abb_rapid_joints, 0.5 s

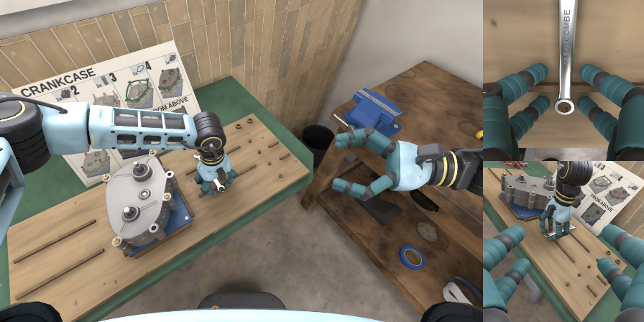R joints 40 104 -64 130 -3 42 140, 366 -191 253, 26 93 -27, 93 -16 34, 70, tips 18 -43 129, 19 43 130, -19 43 129, -19 -43 130. L joints 86 25 -111 96 -97 68 16, 441 70 34, 0 0 -100, 54 -84 0, 28, tips 18 22 131, 19 -22 131, -19 -22 131, -19 22 131. Torso joints 785. Base. Head 0 55. Camera 125 -1 604, 57 0 -82, 0 -100 0
T_ROB_R: MoveAbsJ [40.1,103.7,-64.2,129.8,-3.4,42.3,139.7], vmax, fine, tool0;
T_ROB_R: g_MoveTo 69.7;
T_ROB_R: Set_thumb [18.5,-43.0,129.3];
T_ROB_R: Set_index [18.6,42.9,129.6];
T_ROB_R: Set_middle [-18.6,43.3,129.5];
T_ROB_R: Set_ring [-18.6,-42.9,129.6];
T_ROB_L: MoveAbsJ [85.6,25.4,-111.0,95.9,-97.0,67.5,15.6], vmax, fine, tool0;
T_ROB_L: g_MoveTo 28.5;
T_ROB_L: Set_thumb [18.4,22.4,131.2];
T_ROB_L: Set_index [18.6,-22.3,131.2];
T_ROB_L: Set_middle [-18.6,-21.9,131.1];
T_ROB_L: Set_ring [-18.6,22.1,131.0];
Set_torso [785.1];
Set_base [0.0,0.0,0.0];
Set_head [0.0,55.1];

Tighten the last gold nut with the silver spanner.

T_ROB_R: Set_thumb [18.5,-43.2,129.9];
T_ROB_R: Set_middle [-18.6,42.6,129.8];
T_ROB_L: MoveAbsJ [85.6,25.2,-110.9,95.8,-96.9,67.6,15.6], vmax, fine, tool0;
T_ROB_L: g_MoveTo 17.7;
T_ROB_L: Set_thumb [18.4,17.4,131.2];
T_ROB_L: Set_index [18.6,-17.3,131.2];
T_ROB_L: Set_middle [-18.6,-16.9,131.1];
T_ROB_L: Set_ring [-18.6,17.1,131.0];
Set_base [-0.1,0.1,0.0];
Set_head [0.1,55.1];
